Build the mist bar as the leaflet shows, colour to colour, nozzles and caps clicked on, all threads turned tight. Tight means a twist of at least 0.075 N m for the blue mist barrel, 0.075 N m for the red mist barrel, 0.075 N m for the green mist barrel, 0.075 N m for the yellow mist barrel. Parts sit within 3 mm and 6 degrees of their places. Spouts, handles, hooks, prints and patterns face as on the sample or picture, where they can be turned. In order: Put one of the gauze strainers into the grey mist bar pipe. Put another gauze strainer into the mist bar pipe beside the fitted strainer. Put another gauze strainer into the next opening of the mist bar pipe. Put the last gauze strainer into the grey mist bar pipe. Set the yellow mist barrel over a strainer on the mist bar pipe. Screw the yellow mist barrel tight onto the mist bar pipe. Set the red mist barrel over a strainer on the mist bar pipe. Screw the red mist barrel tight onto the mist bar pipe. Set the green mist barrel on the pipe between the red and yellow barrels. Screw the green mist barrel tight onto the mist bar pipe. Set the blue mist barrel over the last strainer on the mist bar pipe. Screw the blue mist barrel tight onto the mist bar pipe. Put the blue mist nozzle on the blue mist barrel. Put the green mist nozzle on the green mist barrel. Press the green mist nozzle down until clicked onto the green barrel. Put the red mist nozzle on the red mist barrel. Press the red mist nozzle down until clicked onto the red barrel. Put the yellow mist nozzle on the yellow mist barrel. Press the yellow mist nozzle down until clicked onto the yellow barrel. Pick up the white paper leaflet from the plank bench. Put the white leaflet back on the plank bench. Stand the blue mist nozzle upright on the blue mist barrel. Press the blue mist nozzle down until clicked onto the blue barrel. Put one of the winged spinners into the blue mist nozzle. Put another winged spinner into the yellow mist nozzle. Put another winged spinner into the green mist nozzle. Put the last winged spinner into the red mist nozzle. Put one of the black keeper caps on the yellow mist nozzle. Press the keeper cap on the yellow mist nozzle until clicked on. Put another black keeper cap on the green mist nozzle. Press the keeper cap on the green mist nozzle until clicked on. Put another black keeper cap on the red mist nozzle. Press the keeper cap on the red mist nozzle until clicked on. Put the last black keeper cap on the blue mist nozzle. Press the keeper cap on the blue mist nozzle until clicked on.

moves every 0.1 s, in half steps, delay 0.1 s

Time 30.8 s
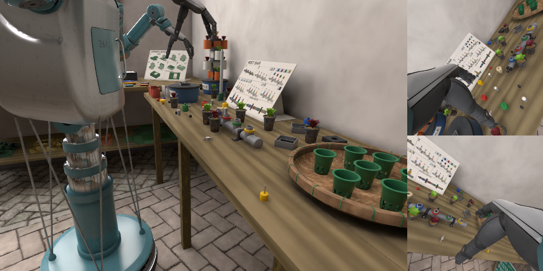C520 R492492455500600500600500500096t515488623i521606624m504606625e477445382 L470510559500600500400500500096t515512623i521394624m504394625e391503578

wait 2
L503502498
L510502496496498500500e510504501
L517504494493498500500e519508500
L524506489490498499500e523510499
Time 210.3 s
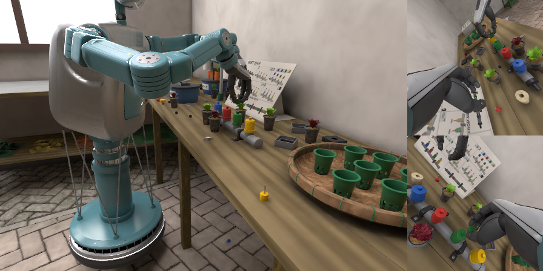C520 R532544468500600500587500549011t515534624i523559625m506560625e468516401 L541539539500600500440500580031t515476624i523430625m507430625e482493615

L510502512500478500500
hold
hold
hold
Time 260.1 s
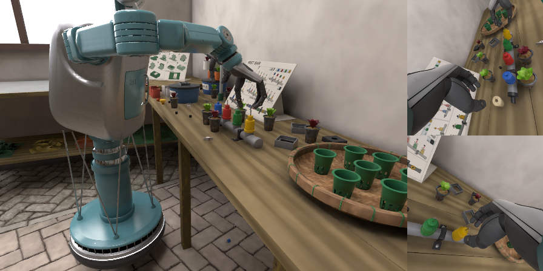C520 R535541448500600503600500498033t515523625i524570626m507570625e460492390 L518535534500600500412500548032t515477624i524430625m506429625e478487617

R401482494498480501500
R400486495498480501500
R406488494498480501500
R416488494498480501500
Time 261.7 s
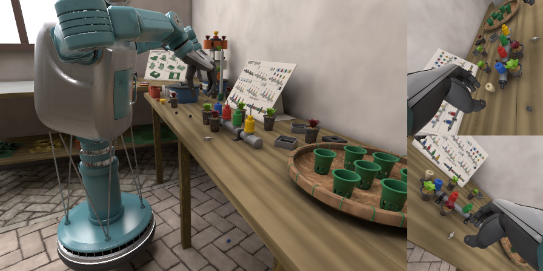C520 R497535454499600500595501531033t515523625i524570626m507570625e442490379 L499535543500600500407500537032t515477624i524430625m506429625e450487621

B447470563
B444468565
B444468565
B445468564
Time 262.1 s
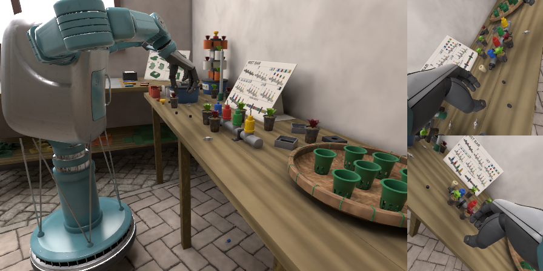C520 R478535465499600500586501551033t515523625i524570626m507570625e441490381 L461535553500600500401500516032t515477624i524430625m506429625e390487617

B448470561
B452473556
B458477550
B464481542
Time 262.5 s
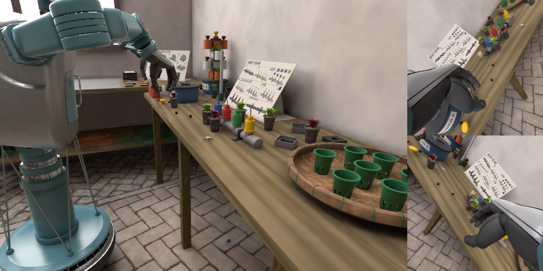C520 R460535471499600500575500566033t515523625i524570626m507570625e439490382 L427535554500600500400500498032t515477624i524430625m506429625e348487606

B472485532
B481490522
B490495512
hold
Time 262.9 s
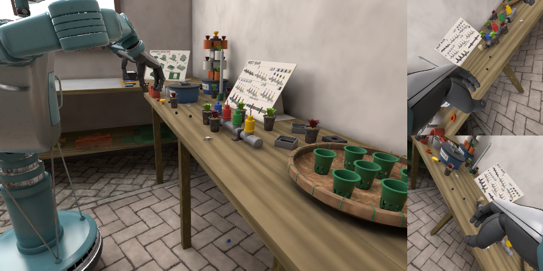C520 R451535473500600500569500573033t515523625i524570626m507570625e439490382 L411535553500600500401500489032t515477624i524430625m506429625e331487598

hold
hold
hold
hold
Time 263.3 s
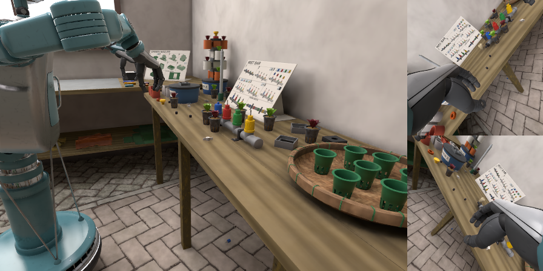C520 R451535474499600500569500573033t515523625i524570626m507570625e439490382 L411535553500600500401500489032t515477624i524430625m506429625e331487599

L500484533500490500500t500503500i500497500m500497500
L501466568500478500500
L500456585500474500500
L499454588500474500500
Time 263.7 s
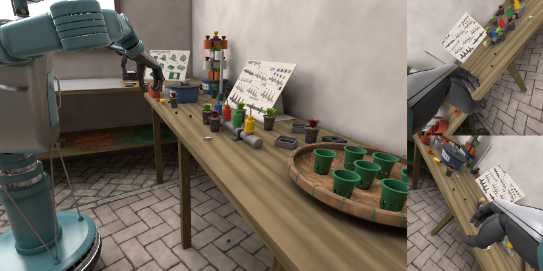C520 R451535473499600500569500573033t515523625i524570626m507570625e439490382 L411532560500600500402500481036t515479624i524427625m506427625e328487599

L500454590500474500500
L500456590500474500500
L500456590500474500500e486488500
L500454590502474499500e491486496
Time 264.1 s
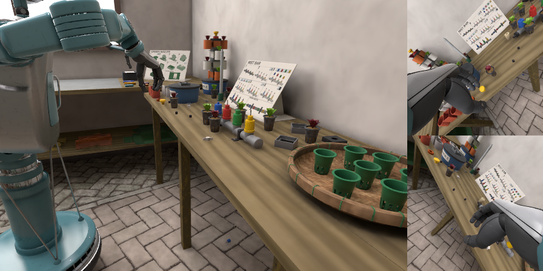C520 R451535473499600500569500573033t515523625i524570626m507570625e439490382 L411521582500600499408499460038t515479624i524427625m506427625e321485599

L500454590503474501500e498486497
L500456590501474502500e505486497
L502456589500474500500
L500454590502474499500
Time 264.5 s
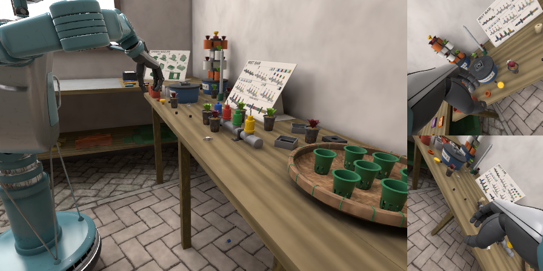C520 R451535474499600500569500573033t515523625i524570626m507570625e439490382 L411511602499600499418499443038t515479624i524427625m506426625e322482599

L500454590502474499500
L500456590503474501500
L500456590503474501500
L501454587502474499500
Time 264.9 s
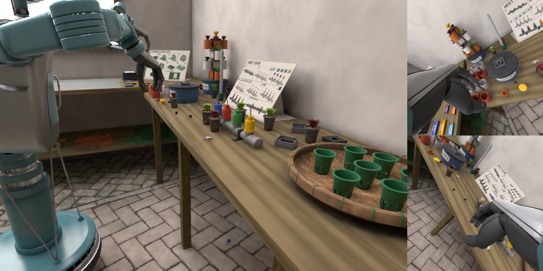C520 R451535474499600500569500573033t515523625i524570626m507570625e439490382 L411502619500600499429499430038t515479624i524427625m506426625e326480598

L501456584502474499500e541468483
L501462575502476499500
L500476545502486499500
L501492516
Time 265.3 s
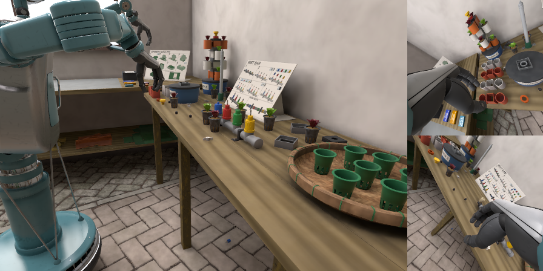C520 R451535474499600500569500573033t515523625i524570626m507570625e439491382 L411493637500600499443499418038t515479624i524427625m506426625e335474594

hold
hold
hold
hold
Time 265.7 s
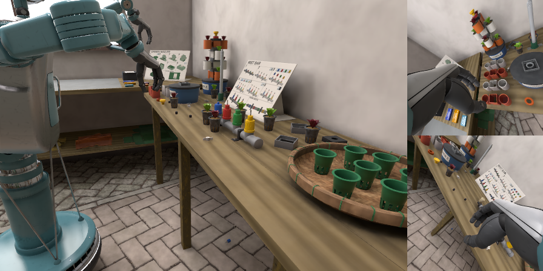C520 R451535473499600500569500573033t515523625i524570626m507570625e439490382 L411492639500600500445500417038t515479624i524427625m506426625e336473594

hold
L503498501
hold
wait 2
B503500499
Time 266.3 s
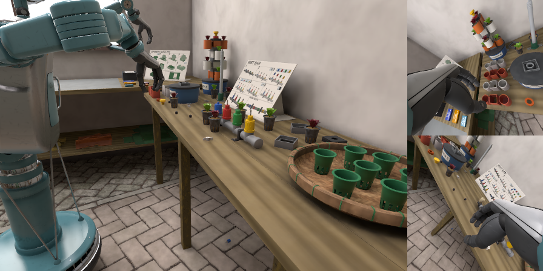C520 R451535473499600500569500573033t515523625i524570626m507570625e439490382 L412492639500600500445500417038t515479624i524427625m506426625e336473594

B511500494
B523499489
L506504501 B534499483
B544498478
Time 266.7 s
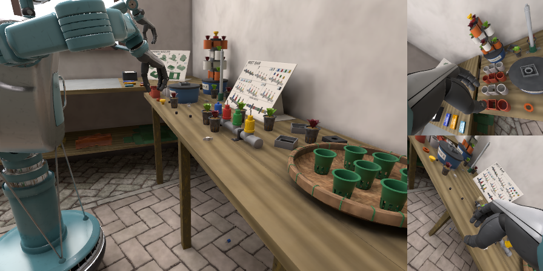C520 R457535473500600500570500571033t515523625i524570626m507570625e442490382 L422491640501600500443500418038t515479624i524427625m506426625e343473596

B552497474
B558497472
B562497470
B563497469
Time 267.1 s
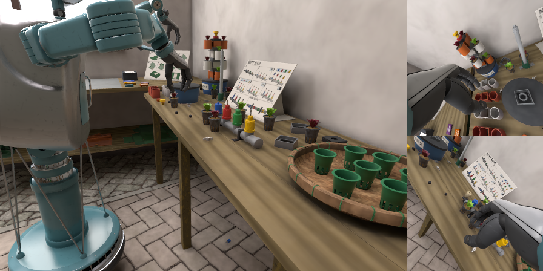C520 R480535471499600500576500565033t515523625i524570626m507570625e456490382 L459492640500600500436500423038t515479624i524427625m506426625e374473602

B562496469
B560496470
B555497472
B548498476
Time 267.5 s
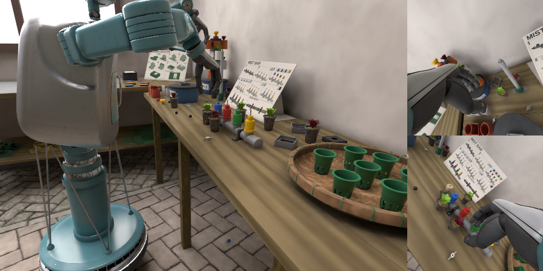C520 R507535466499600500582500557033t515523625i524570626m507570625e474490380 L502492636500600500429500430038t515479624i524427625m506426625e414473607

B539498481
B529499485
B518499491
B507500496
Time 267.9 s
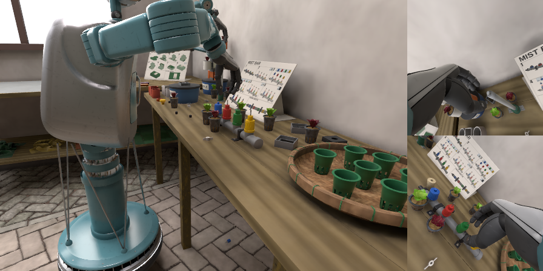C520 R522535462499600500585501553033t515523625i524570626m507570625e487490377 L527492632500600500425500434038t515479624i524427625m506426625e442473608

hold
hold
hold
hold
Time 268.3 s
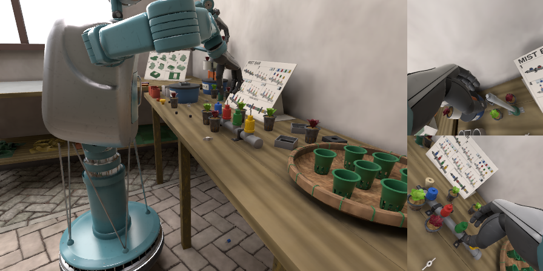C520 R522535462500600500585500552033t515523625i524570626m507570625e487490377 L527492632500600500425500434038t515479624i524427625m506426625e442473608

hold
hold
L502516496t500498500i500502500m500502500
L503534493t501495500i500501500m500501500
L501546494t500499500i500501500m500501500
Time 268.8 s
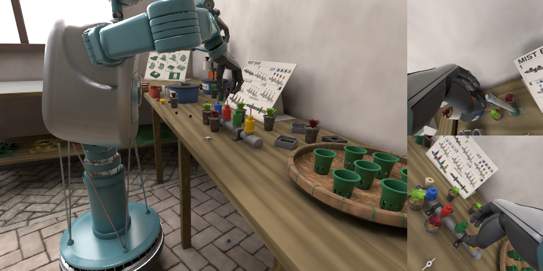C520 R522535462499600500585500552033t515523625i524570626m507570625e487490377 L527494632500600500425500434036t515479624i524428625m506427625e442475609

L499548498t500496500i500502500m500502500
L500546500t500501500i500501500m500501500
L500538500
L500530500
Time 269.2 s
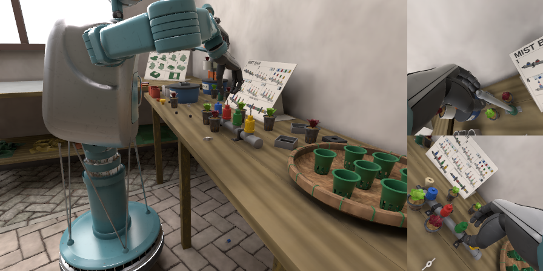C520 R522535462499600500585500552033t515523625i524570626m507570625e487490377 L527504631500600500425500434032t515476624i524429625m506429625e439480612

L500520500
L500512500
L500506500
L500504500
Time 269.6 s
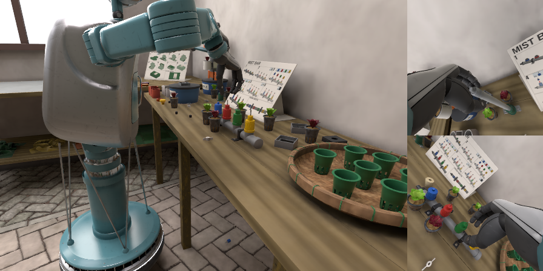C520 R522535462499600500585500552033t515523625i524570626m507570625e487490377 L527508631500600500425500434033t515477624i524429625m506429625e439481613

hold
hold
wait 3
L497498499
hold
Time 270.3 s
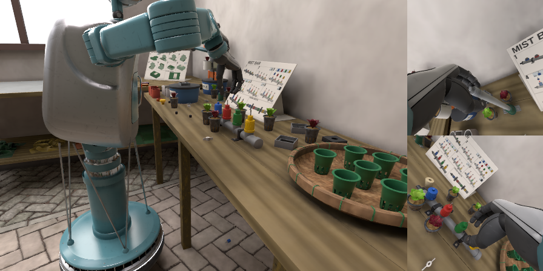C520 R522535462499600500585500552033t515523625i524570626m507570625e487490377 L527508631500600500425500434033t515477624i524429625m506429625e439481613

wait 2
Lt500497500i500502500m500502500
Lt500492500i500508500m500508500
Lt500489500i500511500m500511500
Lt501494499i499503500m500502500
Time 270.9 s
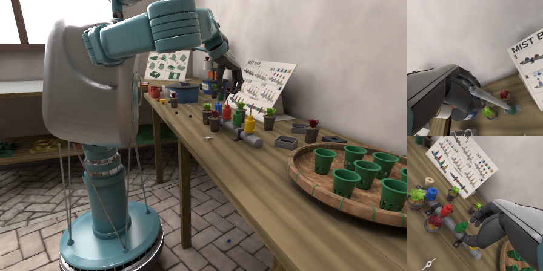C520 R522535462499600500585500552033t515523625i524570626m507570625e487490377 L527508631500600500425500434023t515472624i524434625m506434625e438481613

Lt501487496i499505498m500504498
Lt502480492i498509496m500507496
Lt502484494
Lt501489497i499508498m500505499
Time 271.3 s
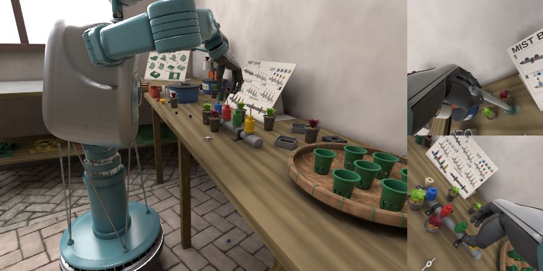C520 R522535462499600500585500552033t515523625i524570626m507570625e487490377 L527508631500600500425500434011t516464623i524436625m506439624e438481613

hold
Lt501488496i499509498m500505498
Lt501487496i498510498m500506498
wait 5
Lt501489496i499509497m499505498
hold
L500498500
Lm500504498
L500496500
hold
Lt501487496
Lt502485495i498510497m500505498
Lt502483493i498511496m500506497
Lt502482493
Li498512496m500507497
hold
L500494500
hold
L500492500t502483494m500506498
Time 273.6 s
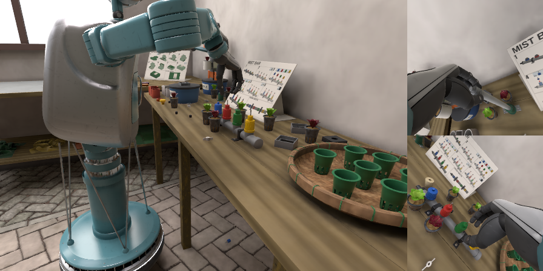C520 R522535462499600500585500552033t515523625i524570626m507570625e487490377 L527508631500600500425500434010t516464624i525438625m506441624e439481613

hold
L499492498t501484494m500505498
L499492498t501485495i498511497
Lt501486495i498510497m500504498
Lt501487496
Lt501488496i498509497m500503499
Lt501489496
Lt501492497i498506498m500502499
L499496498t500497499i499502499m500501499
L499500498t500501500i500499500m500500499
Lt500501500m500499500
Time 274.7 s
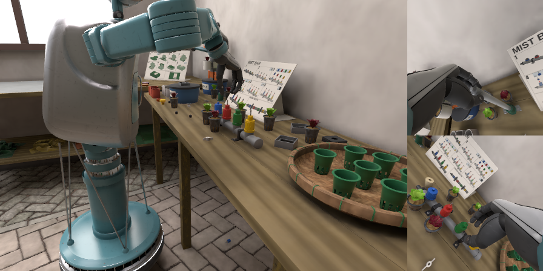C520 R522535462499600500585500552033t515523625i524570626m507570625e487490377 L527507631500600500425500434013t516466624i524436626m506440625e439481613

L500502500t500502500i500499500m500498500
Lt500502500i500498500m500498500
Lt500506500i500495500m500494500
Lt500510500i500493499m500489500
L500500500m500492500
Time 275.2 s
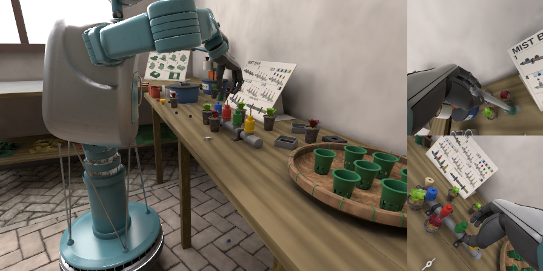C520 R522535462499600500585500552033t515523625i524570626m507570625e487490377 L527507631500600500425500434022t516470624i525432626m506435625e439481613

L498490501i499498500
L498478501
L499466498
L501456497m500500501e509472487
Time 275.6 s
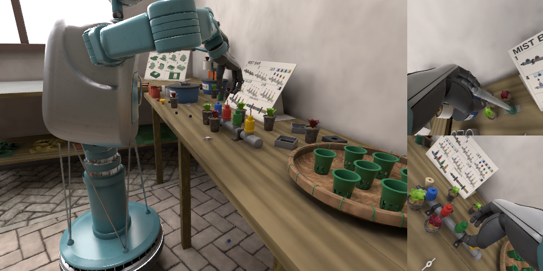C520 R522535462499600500585500552033t515523625i524570626m507570625e487490377 L527504631500600500425500434033t515477624i524429626m506429625e439479612

L500450500
L500452500
L500472500
hold
